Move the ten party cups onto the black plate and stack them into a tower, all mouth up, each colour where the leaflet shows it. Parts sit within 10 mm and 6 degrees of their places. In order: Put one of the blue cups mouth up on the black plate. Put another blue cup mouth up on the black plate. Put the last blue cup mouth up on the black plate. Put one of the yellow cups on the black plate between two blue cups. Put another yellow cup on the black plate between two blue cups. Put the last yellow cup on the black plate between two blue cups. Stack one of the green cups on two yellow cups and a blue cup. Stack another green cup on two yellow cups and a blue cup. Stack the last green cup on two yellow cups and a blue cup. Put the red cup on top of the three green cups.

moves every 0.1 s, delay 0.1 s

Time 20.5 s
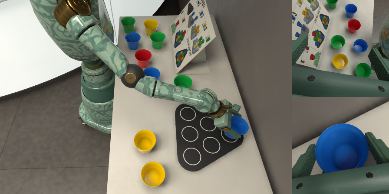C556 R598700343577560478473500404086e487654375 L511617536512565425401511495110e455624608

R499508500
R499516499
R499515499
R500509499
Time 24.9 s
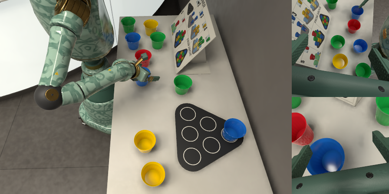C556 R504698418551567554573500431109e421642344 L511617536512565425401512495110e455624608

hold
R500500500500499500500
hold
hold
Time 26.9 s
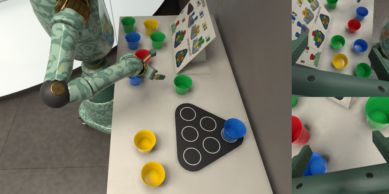C556 R511690413544574551576500434109e431632340 L511617536512565425401511495110e455624608

R469498495503486498500e457523510
R462516502506487496500e452531517
R459527510506488496500e458527519
R461526516505488497500e469515514
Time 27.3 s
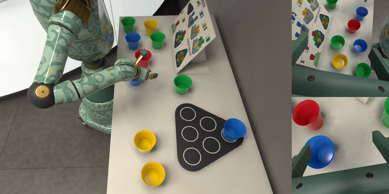C556 R498691413535570562587500451109e418638343 L511617536512565425401512495110e455624608

R465520516504490499500e479506509
R472512513503493500500e487500505
R483506508501496500500e493499502
hold
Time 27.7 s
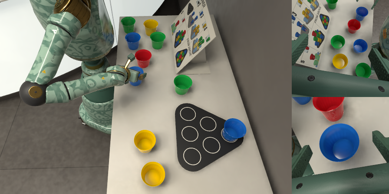C556 R485699419528566570592501462109e408642348 L511617536512565425401512495110e455624608

hold
hold
R502510507
R504520513
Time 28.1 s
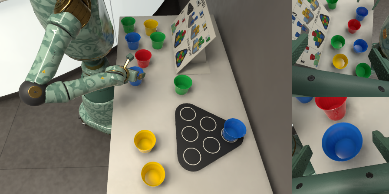C556 R484699419528566569593500462109e407642348 L511617536512565425401512495110e455624608

R505522514
R505519512
R503514508
R502508505
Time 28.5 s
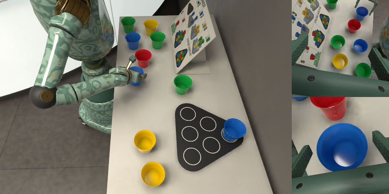C556 R486708425528566570593500463109e412648349 L511617536512565425401511495110e455624608

R501504502
hold
hold
R499499500500500500472
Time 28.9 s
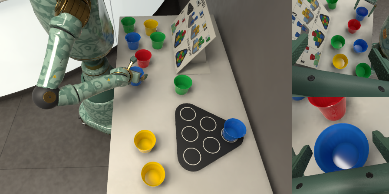C556 R487710426528566569593500462109e414651350 L511617536512565425401512495110e455624608

hold
hold
hold
hold
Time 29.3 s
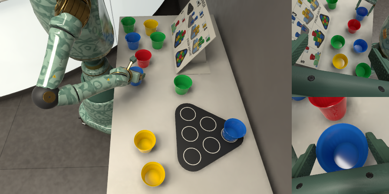C556 R487709426528566570593500462087e413650350 L511617536512565425401512495110e455624608

hold
R506491496500504500500
R513483490500509500500
R524479481500513500500
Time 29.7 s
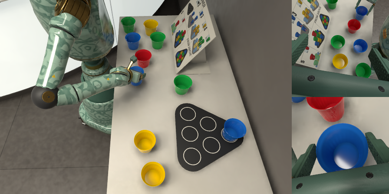C556 R488707425530566568591501459087e413650350 L511617536511565425401511495110e455624608

R533480473500515499500
R541483467500515499500
R544486464500515500500
R546488462500515500500
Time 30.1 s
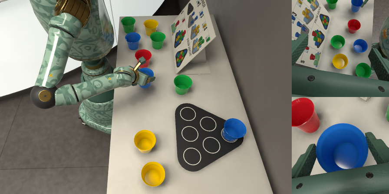C556 R503699413544566561581501441087e413650350 L511617536512565425401512495110e455624608

R545489461499516500500
R545489461499517499500
R544488461499518499500
R545490461499519499500
